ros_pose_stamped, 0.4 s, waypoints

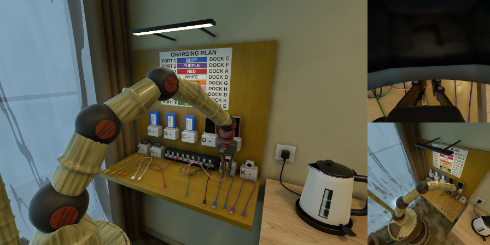R 705 -289 50, 17 -1 -99, -3 -100 1, 11. Base. Camera -181 -457 552, 87 42 -26, 43 -90 0
pose: {position: {x: 0.7051, y: -0.2892, z: 0.0496}, orientation: {x: 0.996, y: -0.012, z: 0.085, w: 0.004}}
gripper: {position: 0.0111}
base: {forward: 0.0000, left: 0.0000, turn_left: 0.000}

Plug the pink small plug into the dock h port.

pose: {position: {x: 0.7124, y: -0.2896, z: 0.0513}, orientation: {x: 0.996, y: -0.012, z: 0.087, w: 0.004}}
gripper: {position: 0.0000}
base: {forward: 0.0000, left: -0.0007, turn_left: 0.000}
